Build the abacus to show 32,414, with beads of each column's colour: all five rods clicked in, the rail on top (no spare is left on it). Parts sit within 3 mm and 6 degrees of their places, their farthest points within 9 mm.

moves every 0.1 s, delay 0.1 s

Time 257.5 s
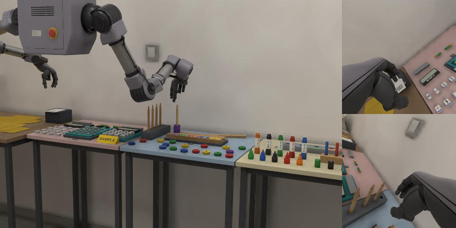C510 R504583843487597520486478597029t515524625i522568626m505569625r489540566l473538559e472562746 L330574893500600500453500411048t515485624i523422625m505422625r489460566l473462559e262508813

R470503526506486495500t500501500i500499500m500498500r500500501l500499500
R469504528505488496500t500502500m500499500
R473505525503492497500t500508498i500497499m500496499r500500499l500500499
R481505518t500502500i500501500m500501500r500499500l500500501
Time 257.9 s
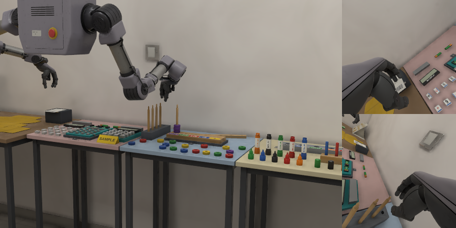C510 R491584855489596526466472590024t515527624i522566625m505566625r489540566l473537559e461562758 L330574893500600500453500411048t515485624i523422625m505422625r489460566l473462559e262508813

R489504510i500501500m500501500r500499500l500500501
R496502504r500500501l500500501
hold
hold
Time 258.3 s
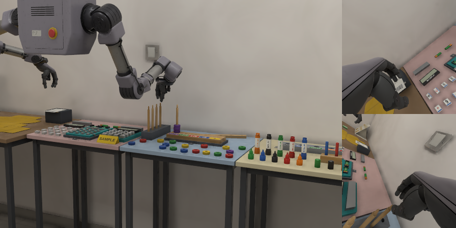C510 R488585858490596526465472590024t515528624i522566625m505566625r489540566l473537560e459562761 L331574893500600500453500412048t515485624i523422625m505422625r489460566l473462559e262508813

hold
hold
R500507500t500502500
R501516500501500500500t500506499i500498500m500498500r500500498l500500499
R501528500t500501500i500499500m500500501r500500499l500501500
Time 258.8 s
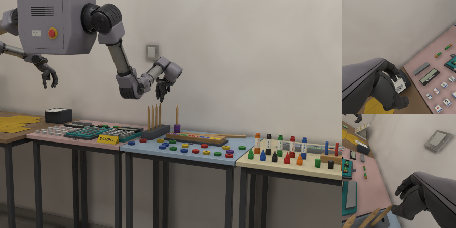C510 R488588858490596527465471589022t515529624i522566625m505566625r489540566l473537559e458562760 L330574893500600500453500411048t515485624i523422625m505422625r489460566l473462559e262508813

R501537499t500500501i500499500m500499500r500500501l500501500
R500542499t500502501i500496500m500496500r500500501l500500501
R500540500t500504500m500494500
R500531500t500506500i500495500l500499500
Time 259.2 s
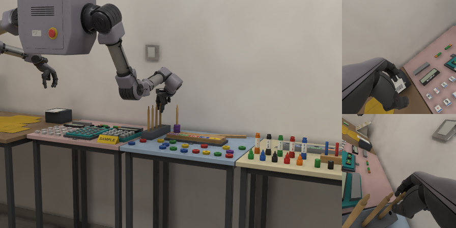C510 R488604858489596527465471589015t515532625i522562625m505562625r489540566l473538560e458563759 L330574893500600500453500411048t515485624i523422625m505422625r489460566l473462559e262508813

R500520501t500506500i500495500m500495500
R500510500i500495500m500494500
Rt500505500i500495500m500494500
Rt500503499i500499499m500499499
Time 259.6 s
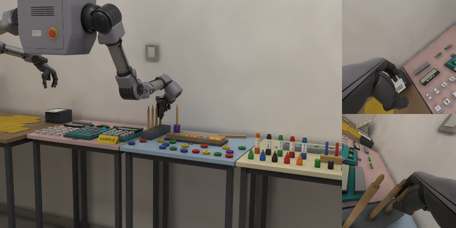C510 R488610858489596527465471589006t515536625i521558626m505557626r489540566l473537560e458562759 L330574893500600500453500412048t515485624i523422625m505422625r489460566l473462559e262508813

Rt501508497i500497499m500499498r500500499l500500499
R500500500t501512495i500496498m500497497r500500497l500500497
R500494501t501512496i500494498m500495498
R500486501m500494498r500500497
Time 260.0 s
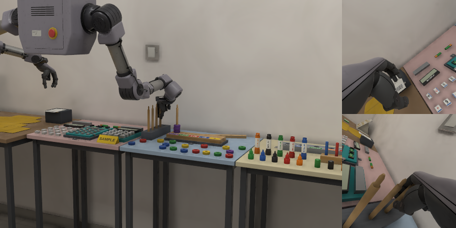C510 R488609858490596527465471589005t515538624i521558625m505557625r489540564l473537557e458563759 L330574892500600500453500411048t515485624i523422625m505422625r489460566l473462559e262508813

R500475501r500500497l500500498
R501468500m500495498l500500498
R505469498500501500500r500500497l500500498
R512477495499504500500i500494498r500500497l500500498
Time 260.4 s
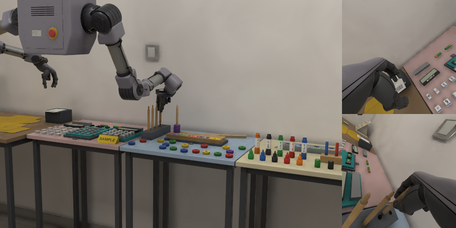C510 R489598858490596527466471589004t515538624i521558625m505557625r489540561l473537555e458563759 L330574893500600500453500411048t515485624i523422625m505422625r489460566l473462559e262508813

R525487490499508500500
R537495486498511500500r500501497l500501498
R545499482498513500500
R548499480498515499500
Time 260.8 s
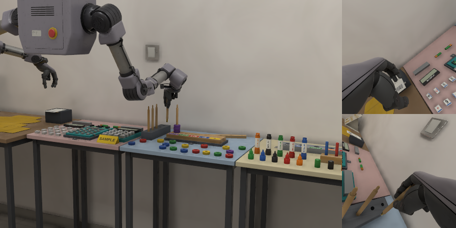C510 R503594853494596526479473594004t515538624i521558625m505557625r488541557l473538553e465562754 L330574893500600500453500412048t515485624i523422625m505422625r489460566l473462559e262508813

R546501477498515499500r500501499l500501499
R542502474498513499500
R532504469499510500500
R521505465500507500500r500501500l500501499
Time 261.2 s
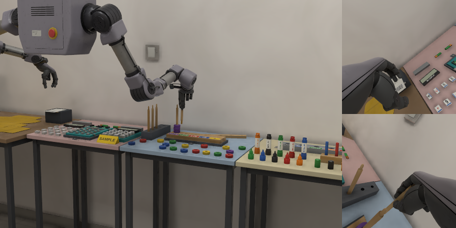C510 R520595842499597524497476597004t515538624i521558625m505557625r488542556l473539552e474562744 L331574893500600500453500412048t515485624i523422625m505422625r489460566l473462559e262508813

R510508463
R504507465
R501505473
R500504482
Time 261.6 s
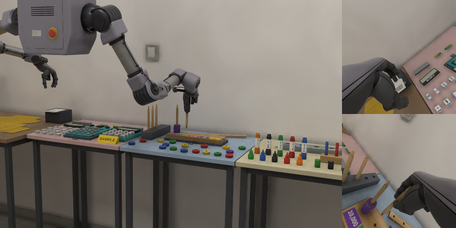C510 R523597828500597524500476597004t515538624i521558625m505557625r488543556l472540551e477562728 L331574892500600500453500412048t515485624i523422625m505422625r489460566l473462559e262508813

R500503491
R500501497499500500500
hold
hold
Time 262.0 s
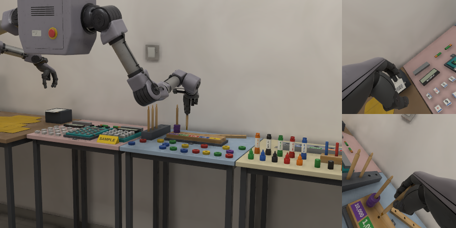C510 R523598825500597524500476597004t515538624i521558625m505557625r488543556l472540551e478562725 L330574893500600500453500411048t515485624i523422625m505422625r489460566l473462559e262508813

hold
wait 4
R501504500
R501508500
R500510500
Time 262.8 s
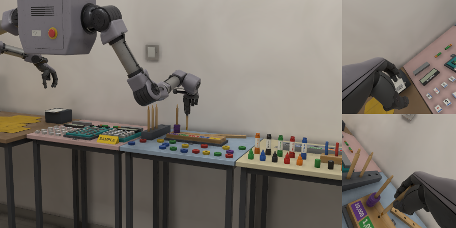C510 R523600825500597524500476597004t515538624i521558625m505557625r488543556l472540551e477562726 L330574893500600500453500411048t515485624i523422625m505422625r489460566l473462559e262508813

R500511501
R500511500
R500509500
R500507500
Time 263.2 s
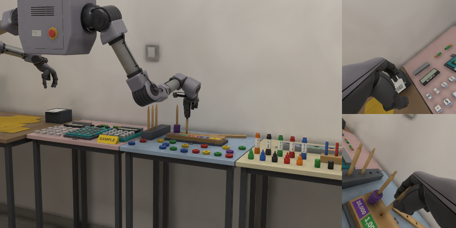C510 R523603825500597524499476597004t515538624i521558625m505557625r488543556l472540551e476563727 L330574893500600500453500411048t515485624i523422625m505422625r489460566l473462559e262508813

R500506500
hold
R500501500
hold
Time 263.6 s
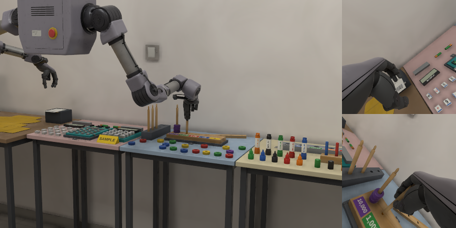C510 R523606825500597524500476597004t515538624i521558625m505557625r488543556l472540551e476563727 L330574893500600500453500411048t515485624i523422625m505422625r489460566l473462559e262508813

hold
R500505500
R500511500
R499515498
R499516497
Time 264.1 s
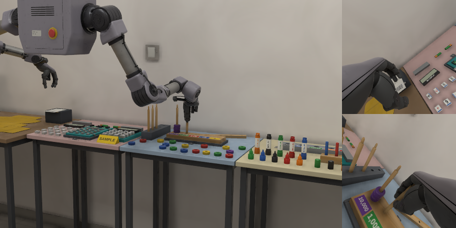C510 R523608826500597524500476597003t515539624i521558625m505557625r488543556l472540551e475563728 L330574893500600500453500411048t515485624i523422625m505422625r489460566l473462559e262508813

R497519494500500500500
R497519495t501509497i499492497
R497518495t501510496i499494498
R496517495
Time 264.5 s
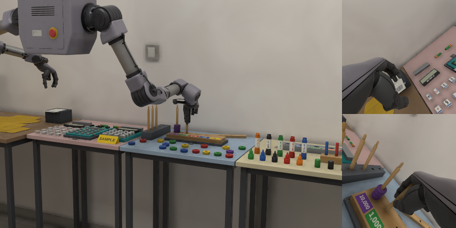C510 R524610825500597526499474597003t516539624i522559625m505555624r488543556l472540551e475564727 L331574893500600500453500412048t515485624i523422625m505422625r489460566l473462559e262508813

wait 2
R497511496
R498506498
R499500500
R499496501
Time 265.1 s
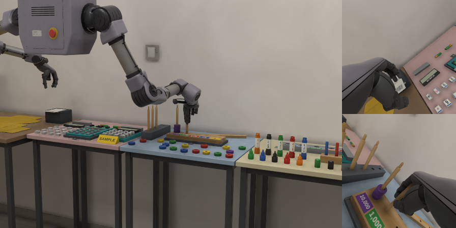C510 R523610825500597525499475597003t516539623i522560625m505555625r488543556l472540551e475564727 L331574893500600500453500411048t515485624i523422625m505422625r489460566l473462559e262509813

R500496502
R500496502
hold
hold
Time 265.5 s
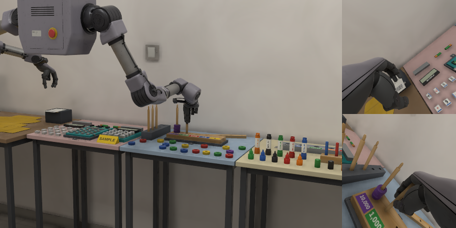C510 R523610825500597524500476597003t516539623i522560626m505555625r488543556l472540551e475564727 L331574892500600500453500411048t515485624i523422625m505422625r489460566l473462559e262508813

hold
R500499501
R500500501t501507498i500494498m500497498
R500501501t500502499i500498499m500499499
Rt500499500i500501500m500501500
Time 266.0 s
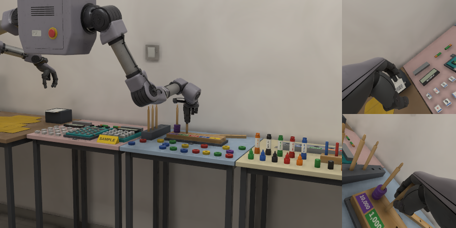C510 R523610825500597524500476597003t516539624i522560626m505555625r488543556l472540551e475564728 L331574892500600500453500412048t515485624i523422625m505422625r489460566l473462559e262508813

hold
R500498501i500501500m500501500
R500493500t500499500i500501500m500501500
R500486500t500498500i500503500m500503500
R500474500t500493500i501506500m500509500r500499503l500499502
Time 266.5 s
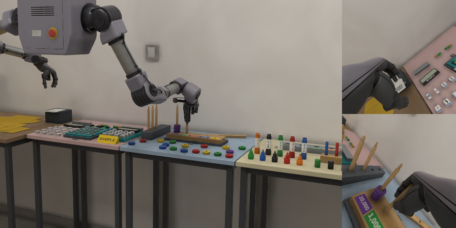C510 R523608825500597525500475597008t515536624i522561626m505557625r488543556l472540551e475563727 L330574892500600500453500411048t515485624i523422625m505422625r489460566l473462559e262508813

R500463500t500488500i501509500m500511500r500499505l500499504
R500457499i501506500m500509500r500499505l500499505
R500459499t500494500r500499505l500499505
R500468500r500499505l500499504
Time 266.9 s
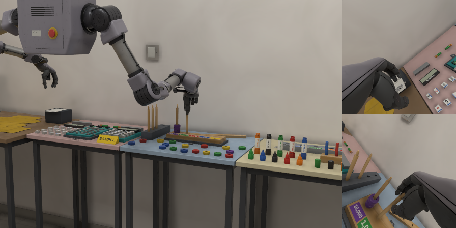C510 R523592825500597524499476597029t515525624i523570626m505568625r488541561l473539555e480561724 L330574893500600500453500411048t515485624i523422625m505422625r489460566l473462559e262508813

R500479500r500499504l500499503
R500491500
R500497500l500500501
hold
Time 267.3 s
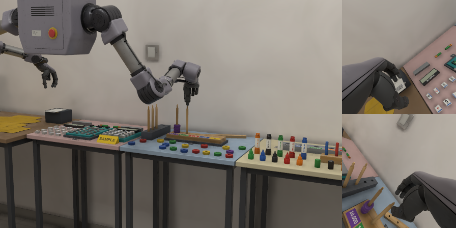C510 R523585825500597524500476597030t515524624i523570626m505569625r489540566l473538559e482560724 L330574893500600500453500411048t515485624i523422625m505422625r489460566l473462559e262508813

hold
Rt500499501i500501501
Rt500491502i501510502m500493496
Rt499479502i502522502m500479478
Rt500470499i503530499m500477463
Rt500472497i502525497m500486460
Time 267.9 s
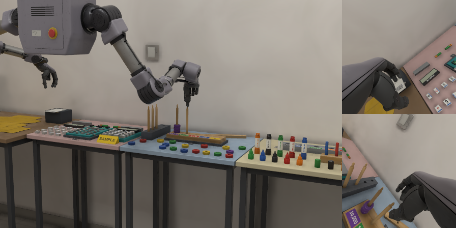C510 R523585825500597524499476597050t515505626i524591628m505549604r489540566l473538559e482560724 L330574893500600500453500412048t515485624i523422625m505422625r489460566l473462559e262508813

Rm500496474
Rm500498489
Rm500498494
hold
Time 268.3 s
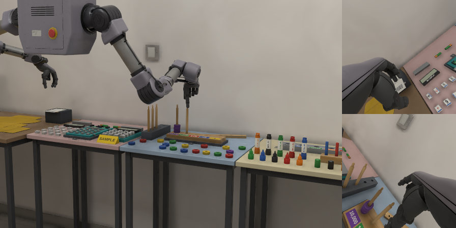C510 R523585825500597524499476597071t515488623i526605625m505544577r489540566l473538559e482560724 L330574893500600500453500411048t515485624i523422625m505422625r489460566l473462559e262508813

R498500497499501501500t500503501i499493501
R496500491499502502500t500506501i499490501
R491500479498505504500t500509501i499488501
R485501466496507507500t500511501i499490500
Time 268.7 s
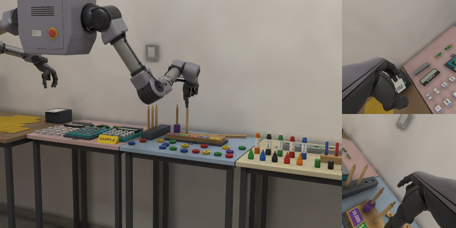C510 R522585823499597523502477597063t515492624i525596626m505543575r489540566l473538559e482560722 L330574893500600500453500411048t515485624i523422625m505422625r489460566l473462559e262508813

R482506457494509509500t500511500i499490500
R483514453494511509500t500511500i499489500
R486524455494511510500t500511500i499489500
R490533459494510509500t500511500i500495500
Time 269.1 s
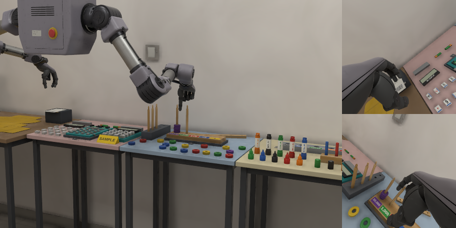C510 R514590802488598515520487597040t515507625i524582626m505543575r489540566l473538559e483553697 L330574892500600500453500412048t515485624i523422625m505422625r489460566l473462559e262508813

R493539464495509508500t500509500i500496500
R494543465495509508500t500500499i500497500m500500499
R495544466495508508500t500502500i499492499m500500498r500500499l500500499
R496544467495508508500t500499500i500498500m500500499r500500501l500500501
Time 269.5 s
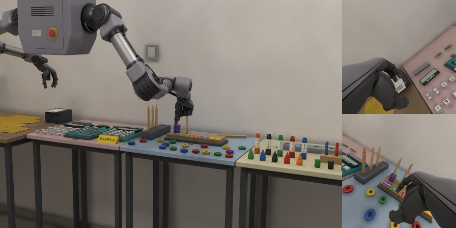C510 R511607787478597510534497594031t515513624i523576626m505543574r489540566l473538559e479551686 L330574893500600500453500412048t515485624i523422625m505422625r489460566l473462559e262508813

R495544466496507506500t500503500l500500501
R493540467497505504500t500503500i500498500r500500501l500500501
R493532472t500501500i500501500m500500501
R495522481499501501500t500501500
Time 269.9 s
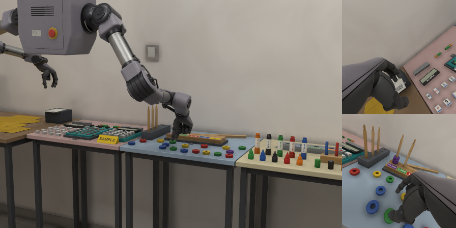C510 R508624774472596508541504591028t515516624i523574625m505543574r489540566l473538560e474551681 L330574892500600500453500412048t515485624i523422625m505422625r489460566l473462559e262508813

R498511489t500501500
R499504496
R500501499
hold
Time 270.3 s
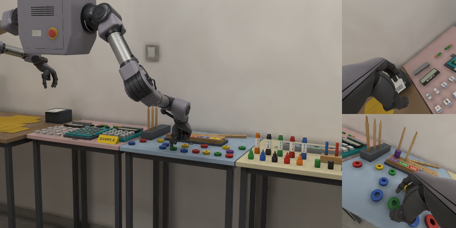C510 R508627771472596508541505591028t515517624i523576626m505543574r489540566l473538560e473550680 L330574893500600500453500412048t515485624i523422625m505422625r489460566l473462559e262508813

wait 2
R500504501t500501500i500499500
R499509501t500506499i500494499m500500499r500500499l500500499
R499511500t500501500i500499500m500501500
R499510500t500504500i500497500m500501500
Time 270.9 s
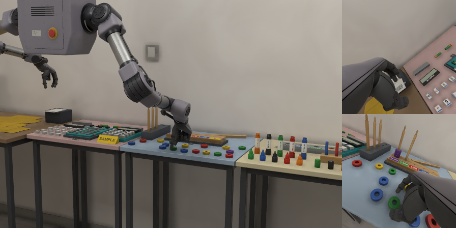C510 R507629771472596508541505591024t515519624i523573625m505543574r489540566l473538560e471552681 L330574893500600500453500411048t515485624i523422625m505422625r489460566l473462559e262508813

R500506500t500503501i500497501m500500501
R500503500t500504500r500500501
Rt500504500i500495500
R500501499t500505500i500493500
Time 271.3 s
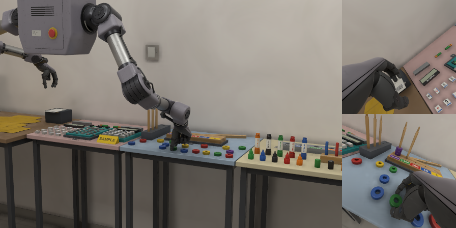C510 R507631771472596508541504591019t515523624i523571626m505544575r489540566l473538559e470553682 L331574893500600500453500411048t515485624i523422625m505422625r489460566l473462559e262508813

R500500499
R500495499t500503499i499494498m500500499r500500499
R500487500t501510497i499489496m500500497r500500497l500500498
R502475507t502515496i499486495
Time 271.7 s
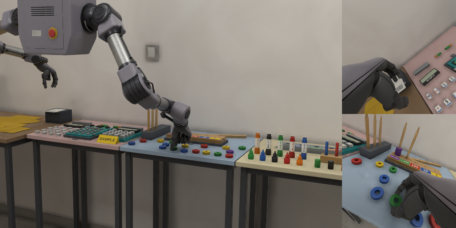C510 R507630771472596508541505591017t515523625i522568626m505544575r489540566l473538559e471553682 L330574893500600500453500411048t515485624i523422625m505422625r489460566l473462559e262508813

R505466515t501510498i499492498m500500497r500500497l500500497
R509463525t502508499i500494499m500500497r500500497
R511463533i500493498m500500497l500500498
R511464536m500500497r500500497l500500498
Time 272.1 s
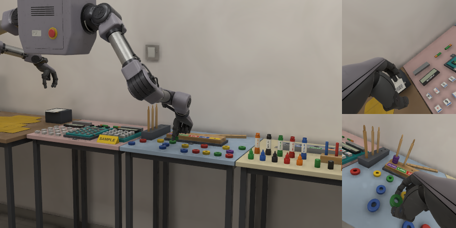C510 R510616779472596508541505591017t514524624i522568626m505544570r489540562l473538556e478550684 L331574892500600500453500412048t515485624i523422625m505422625r489460566l473462559e262508813

R511464537m500500497r500500497l500500498
R512464536m500500497l500501498
R512464536m500500497r500501498l500501498
R512463537
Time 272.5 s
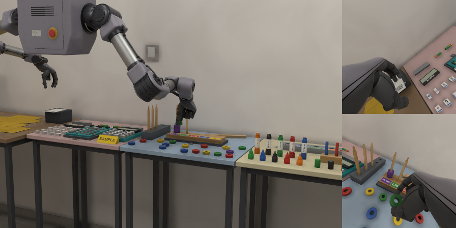C510 R515601794472596508541505591017t515524624i522568625m505544566r489540559l473538553e483553697 L330574892500600500453500411048t515485624i523422625m505422625r489460566l473462559e262508813

R511465537m500501498r500501499l500501499
R512467540
R513473542i499493499r500501499l500501499
R514482543
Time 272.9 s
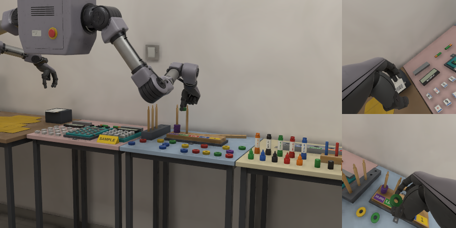C510 R520587810472596508541505591017t515524624i522568625m505545564r488541558l472539552e485558718 L330574892500600500453500411048t515485624i523422625m505422625r489460566l473462559e262509813

R513492540
R509498532
R506501520t501509498i499491498m500500499
R503501508t501507498i499492498r500501499
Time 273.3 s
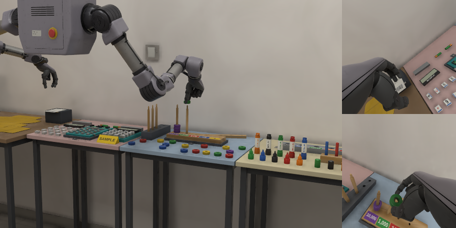C510 R524583824471595508541505591017t515524624i522568626m505545564r488542557l472540551e483558734 L330574893500600500453500411048t515485624i523422625m505422625r489460566l473462559e262509813

hold
hold
Ri499493498
hold
hold
